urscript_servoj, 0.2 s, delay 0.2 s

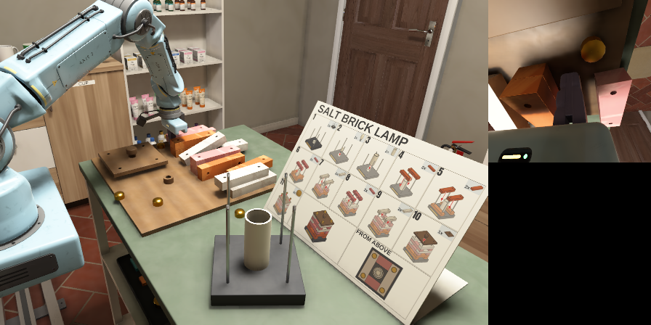R joints -22 61 19 82 -39 48 38, 561 331 38, 0 0 -100, -2 100 0, 0. Torso joints 573. Base. Camera 118 -720 544, 51 73 -46, 83 -56 2
servoj([-0.3916, 1.0641, 0.3330, 1.4314, -0.6720, 0.8395, 0.6716])
rq_move(255)
set_torso([0.573])
set_base([0.000, 0.000, 0.0000])

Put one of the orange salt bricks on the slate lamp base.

servoj([-0.3814, 1.1075, 0.3349, 1.3323, -0.6760, 0.9074, 0.6034])
rq_move(254)
set_base([0.000, 0.000, -0.0001])
